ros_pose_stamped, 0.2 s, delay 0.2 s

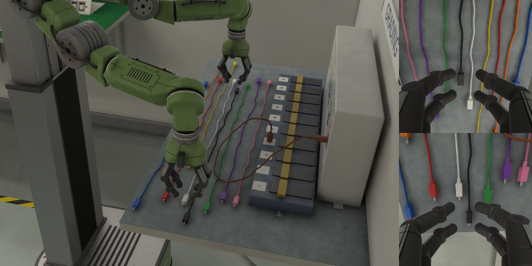R 406 -315 71, 1 -1 -100, 100 0 1, 28, tips 19 -23 147, 18 22 147, -18 22 146, -18 -21 146. L 413 320 66, 1 0 -100, -100 1 -1, 29, tips 19 22 147, 18 -22 147, -18 -22 147, -18 22 147. Base. Camera 628 -1165 816, -18 81 -55, 97 23 2
right_pose: {position: {x: 0.4058, y: -0.3148, z: 0.0707}, orientation: {x: 0.708, y: 0.706, z: 0.000, w: 0.009}}
right_gripper: {position: 0.0284}
right_thumb: {thumb_x: 0.0186, thumb_y: -0.0225, thumb_z: 0.1467}
right_index: {index_x: 0.0184, index_y: 0.0219, index_z: 0.1466}
right_middle: {middle_x: -0.0184, middle_y: 0.0222, middle_z: 0.1463}
right_ring: {ring_x: -0.0184, ring_y: -0.0213, ring_z: 0.1461}
left_pose: {position: {x: 0.4129, y: 0.3200, z: 0.0659}, orientation: {x: -0.703, y: 0.711, z: -0.005, w: 0.002}}
left_gripper: {position: 0.0286}
left_thumb: {thumb_x: 0.0186, thumb_y: 0.0222, thumb_z: 0.1466}
left_index: {index_x: 0.0184, index_y: -0.0224, index_z: 0.1468}
left_middle: {middle_x: -0.0184, middle_y: -0.0215, middle_z: 0.1469}
left_ring: {ring_x: -0.0184, ring_y: 0.0216, ring_z: 0.1465}
base: {forward: 0.0000, left: 0.0000, turn_left: 0.000}

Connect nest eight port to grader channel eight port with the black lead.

right_pose: {position: {x: 0.4157, y: -0.3247, z: 0.0621}, orientation: {x: 0.708, y: 0.706, z: -0.002, w: 0.000}}
right_thumb: {thumb_x: 0.0186, thumb_y: -0.0224, thumb_z: 0.1467}
right_index: {index_x: 0.0184, index_y: 0.0218, index_z: 0.1467}
right_middle: {middle_x: -0.0184, middle_y: 0.0223, middle_z: 0.1462}
right_ring: {ring_x: -0.0184, ring_y: -0.0211, ring_z: 0.1463}
left_pose: {position: {x: 0.4232, y: 0.3100, z: 0.0651}, orientation: {x: -0.703, y: 0.711, z: 0.003, w: 0.002}}
left_gripper: {position: 0.0287}
left_thumb: {thumb_x: 0.0186, thumb_y: 0.0227, thumb_z: 0.1467}
left_index: {index_x: 0.0184, index_y: -0.0224, index_z: 0.1469}
left_middle: {middle_x: -0.0184, middle_y: -0.0215, middle_z: 0.1470}
left_ring: {ring_x: -0.0184, ring_y: 0.0220, ring_z: 0.1472}
base: {forward: 0.0025, left: -0.0023, turn_left: -0.001}
